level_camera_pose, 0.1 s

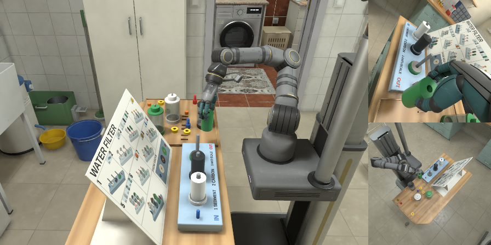R 88 536 878, 0 100 1, -57 1 -82, 35, tips 13 15 104, 20 63 105, 5 63 105. Base. Camera 684, 0 55 84, 100 0 0
R522634470500600501443501418035t500500500i500500500m500500500 B500500500

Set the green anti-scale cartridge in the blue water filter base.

R518622456500600500442500419020t501518496i499492498m500493498
